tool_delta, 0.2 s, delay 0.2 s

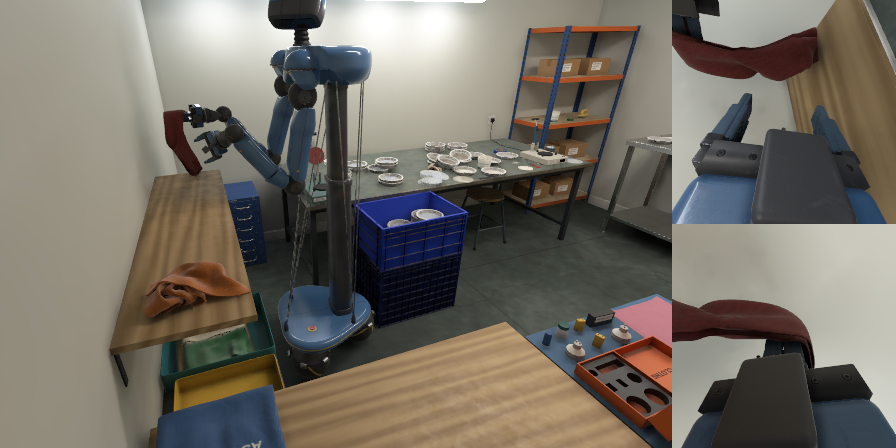R -729 275 1682, -86 -3 -51, 12 -98 -14, 8. L -576 393 1553, -78 41 48, 35 91 -21, 87. Base. Camera 1676, -1 44 90, 100 2 0

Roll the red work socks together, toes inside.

R501499499496501506493 L500500500 B500500500
